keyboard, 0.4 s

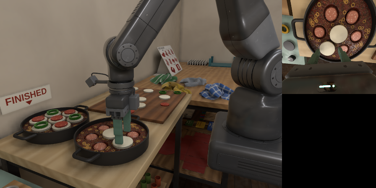R -53 259 481, 0 100 0, 22 0 97, 62. Base. Camera 320, 0 29 96, 100 1 0

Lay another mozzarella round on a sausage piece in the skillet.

> d10 r9 w79 z9
